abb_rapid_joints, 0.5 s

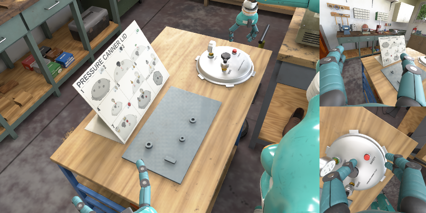R joints 110 112 -99 85 -80 76 -37, 417 -640 967, 10 -13 -99, -85 -52 -2, 65, tips 0 -46 146, 12 36 147, -12 36 147. L joints 26 55 41 142 73 -63 106, 452 287 1182, 88 -47 -7, -47 -88 2, 126, tips 0 75 145, 12 -74 147, -12 -74 147. Torso joints 432. Base. Camera 211 446 1709, 35 -56 -75, -88 -47 -7
T_ROB_R: MoveAbsJ [109.5,112.2,-99.4,84.8,-80.0,76.2,-36.7], vmax, fine, tool0;
T_ROB_R: g_MoveTo 65.5;
T_ROB_R: Set_thumb [0.0,-46.3,146.3];
T_ROB_R: Set_index [11.5,36.2,146.8];
T_ROB_R: Set_middle [-11.5,36.3,146.5];
T_ROB_L: MoveAbsJ [25.5,54.9,41.0,141.6,73.5,-63.1,105.9], vmax, fine, tool0;
T_ROB_L: g_MoveTo 126.1;
T_ROB_L: Set_thumb [0.0,75.1,145.4];
T_ROB_L: Set_index [11.5,-74.1,146.5];
T_ROB_L: Set_middle [-11.5,-74.1,146.5];
Set_torso [431.9];
Set_base [0.0,0.0,0.0];

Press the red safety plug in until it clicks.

T_ROB_R: MoveAbsJ [107.2,126.7,-96.5,116.8,-127.8,60.3,-10.7], vmax, fine, tool0;
T_ROB_R: g_MoveTo 60.7;
T_ROB_R: Set_thumb [0.0,-39.3,145.5];
T_ROB_R: Set_index [11.5,38.3,146.8];
T_ROB_R: Set_middle [-11.5,38.2,146.4];
T_ROB_L: MoveAbsJ [25.2,54.6,40.7,141.5,73.3,-63.0,105.7], vmax, fine, tool0;
Set_torso [433.1];
Set_base [-0.2,0.2,0.0];
